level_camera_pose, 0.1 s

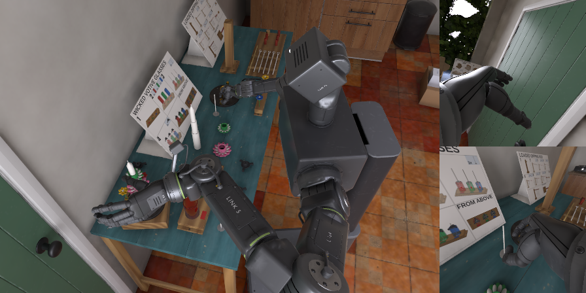R -52 1152 1191, -59 80 -9, -14 1 99, 12, tips 14 22 91, 14 57 92, 5 37 63, -9 34 56, -17 33 50. L -252 616 368, -92 26 30, 36 21 91, 81, tips 13 10 103, 18 -89 104, 3 -89 105, -11 -90 102, -24 -88 86. Base. Camera 2066, -4 78 62, 100 5 0
R487788548441580491486501599012t500500500i500500500m500500500r500500500l500500500 L437654342408526530536521591081t500500500i500500500m500500500r500500500l500500500 B500500500

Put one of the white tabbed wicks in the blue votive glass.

R484787553440580491485500599013
